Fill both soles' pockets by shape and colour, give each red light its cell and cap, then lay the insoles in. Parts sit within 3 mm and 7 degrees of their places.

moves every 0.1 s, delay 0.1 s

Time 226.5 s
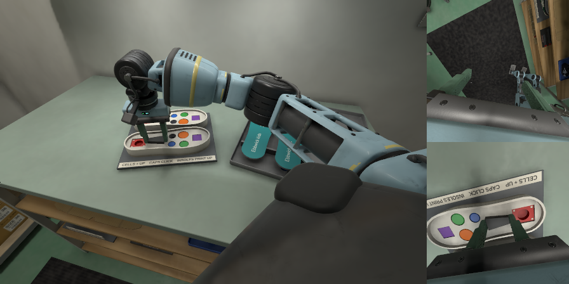C544 R453596347500600500401500489047e529554335 L369530189500600501575500566110e407499126 E459544

R500502500
R500504500
R500504500
R500504500
R500500500
hold
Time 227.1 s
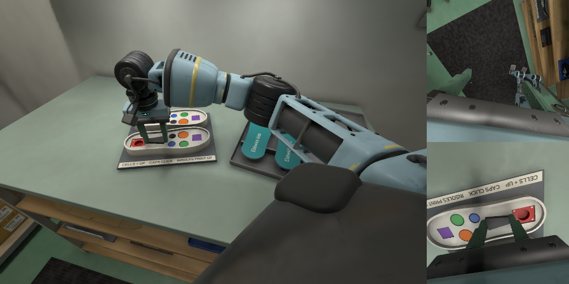C544 R453597347500600500401500489047e528554335 L369530189500600501575500566110e407499126 E459544

hold
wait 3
R500498500
R500496500
R500495500
R500496500
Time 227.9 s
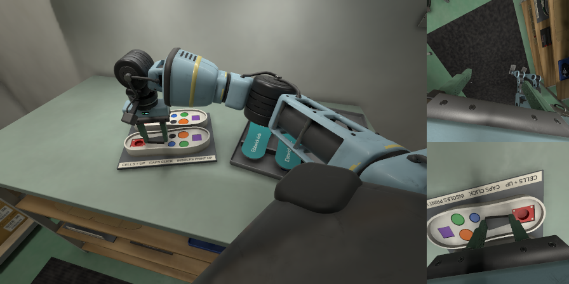C544 R453596347500600500401500489047e528554335 L369530189500600501575500566110e407499126 E459544

R500497500
hold
hold
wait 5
R500501501
R500502501
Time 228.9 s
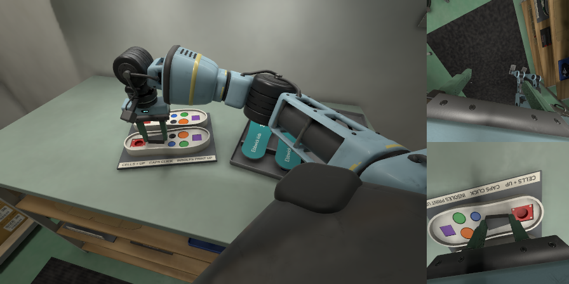C544 R453595347500600500401500489047e528553335 L369530189500600501575500566110e407499126 E459544

R500503501
R500504500
R500505500
hold
hold
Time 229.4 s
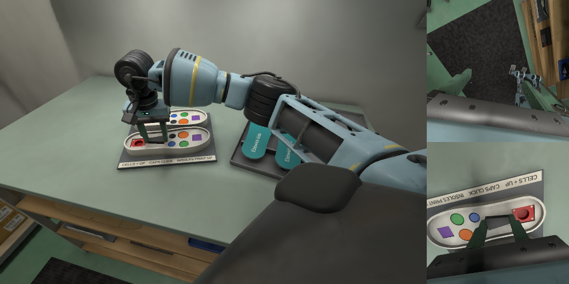C544 R453597347500600500401500489047e528554335 L369530189500600501575500566110e407499126 E459544

R500500500
hold
hold
R500500500500500500510
R500500500500500500506
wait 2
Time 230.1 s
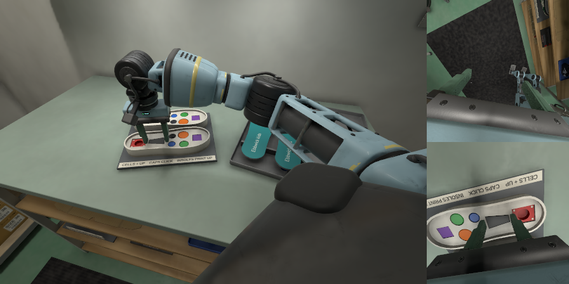C544 R453597347500600500401500489053e528554335 L369530189500600501575500566110e407499126 E459544

R500497500
R500491500
R500484500
R500480500
R500481500
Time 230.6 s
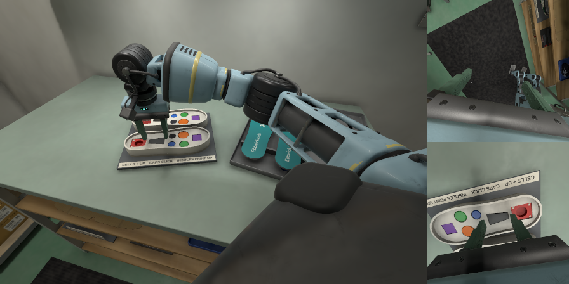C544 R453591347500600500401500489053e528551335 L369530189500600501575500566110e407499126 E459544

R500486500
R500491500e499490501
hold
hold
hold
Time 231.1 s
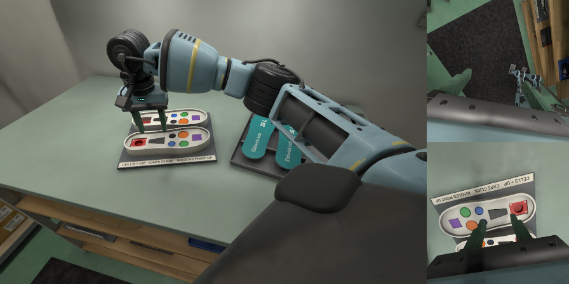C544 R453586347500600500401500489053e528548335 L369530189500600501575500566110e407499126 E459544

B502502497
B506507489
B513513478
B520520467
B526526458
B530529451
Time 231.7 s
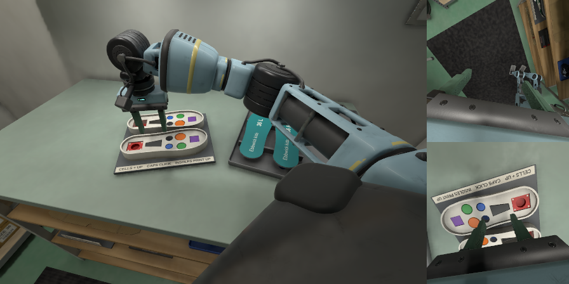C544 R453586347499600500401500489053e528548335 L369529189500600501575500566110e403499128 E459544

B533531447
B534532446
B532531447
B529529452
B525525459
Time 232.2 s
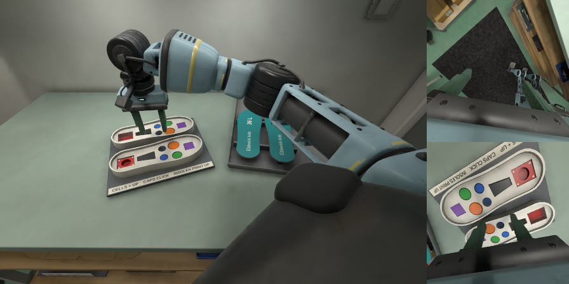C544 R453586347500600500401500489053e529548335 L369530189500600501575499566110e404499128 E459544

B520519468
B513512478
B506506489
R502499500500500500500
hold
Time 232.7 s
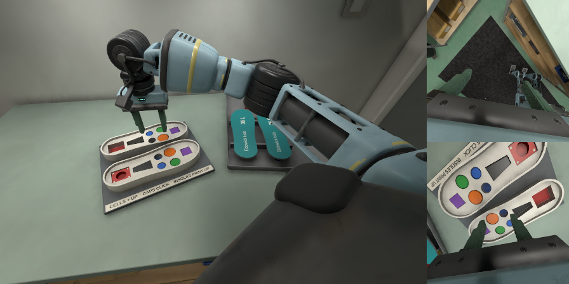C544 R453586347500600500401500489053e528548335 L369530189500600501575500566110e407499125 E459544

hold
hold
hold
hold
hold
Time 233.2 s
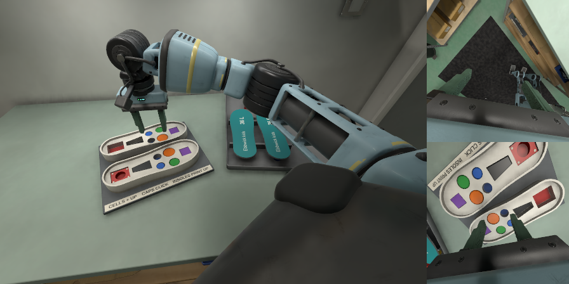C544 R453586347500600500401500489053e528548335 L369530189500600501575500566110e407499126 E459544

R505500502500501500507
R510501505500503500500
R520501508500507500500
R529501512500510500500
R539501517500512500500
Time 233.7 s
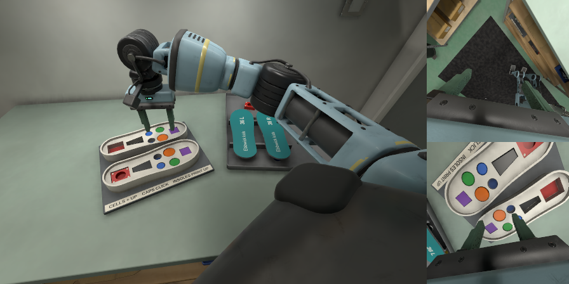C544 R461587351500600500400500498060e535548337 L369530189500600501575499566110e407499126 E459544

R545502519500514500500
R548502520500515500500
R549501521500516500500
R549501521499516500500
R549502521499516500500
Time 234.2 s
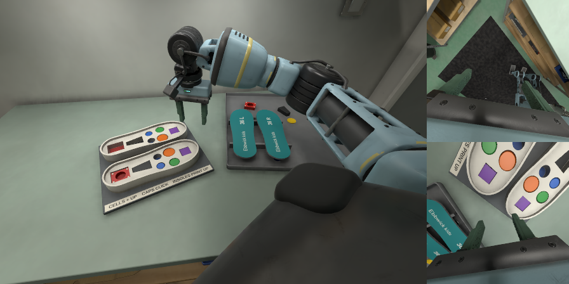C544 R486587362499600500403499526060e559550339 L369530189500600501575499566110e407499126 E459544

R548502521500515500500
R548502521500515499500
R549502520500516499500
R549501521500516500500
R549501521500515500500
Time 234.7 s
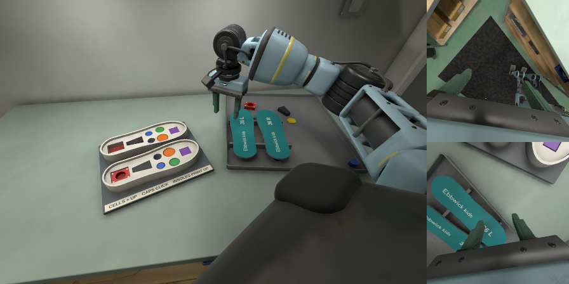C544 R512588373499600500415499553060e578549336 L369530189500600501575499566110e407499126 E459544

R549502521500515500500
R548502521500516500500
R548501521500516500500
R549501521500515499500
R549502521500515499500
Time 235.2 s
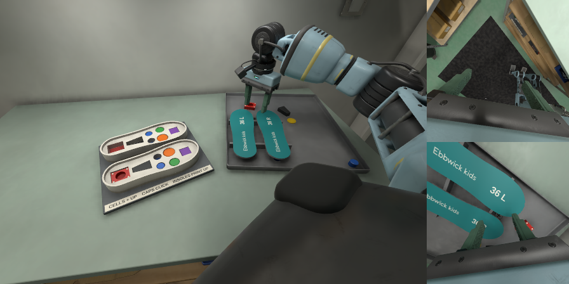C544 R538589385500600500433500575060e592548330 L369530189500600501575499566110e407499126 E459544

R547502520500515500500
R544501519500515500500
R538501517501513500500
R532503514501510500500
R523509510500507500500
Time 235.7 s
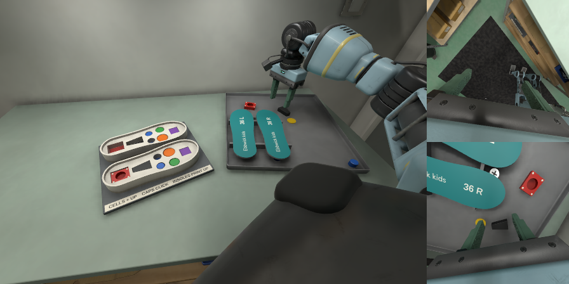C544 R560590394499600500454499589060e598547327 L369530189500600501575499566110e407499126 E459544

R515514507500505499500
R508515504
R503512501
R501507500
hold
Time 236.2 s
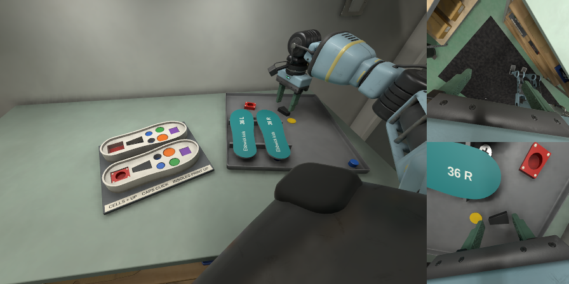C544 R565597396500600500458500591060e598548327 L369530189500600501575500566110e407499126 E459544

hold
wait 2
R504505500500501500500
R508509501
R508512501
R503511500
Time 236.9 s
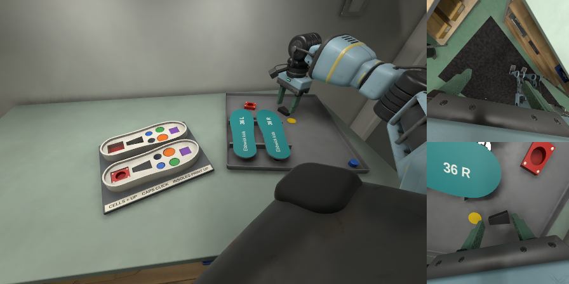C544 R567599397500600500459500591060e599549326 L369530189500600501575500566110e407499126 E459544

R501509499
R500505500
hold
R499501500
R500500500500501500482
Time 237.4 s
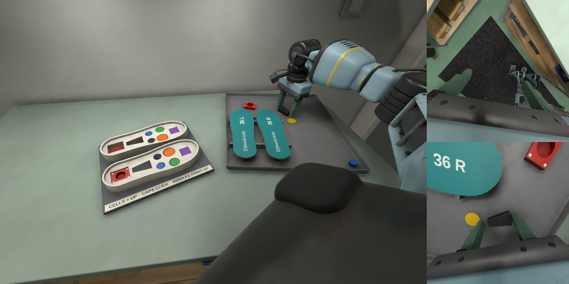C544 R567603397500600500459500591060e599549326 L369530189500600501575500566110e407499126 E459544

R500500500
hold
hold
R500499500
R500494500
R499487500
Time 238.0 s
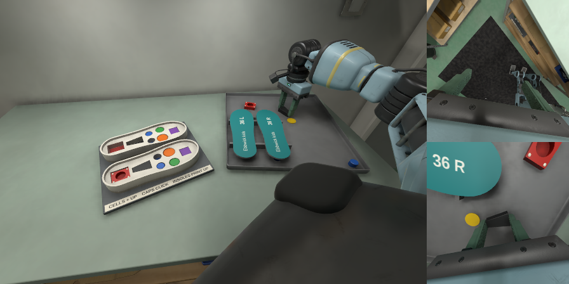C544 R567602397500600500459500591047e599549326 L369530189500600501575500566110e407499126 E459544

R497478499
R494473497500502500500e499491502
R485473494500505500500
R475476491500508500500
R463485486499512500500
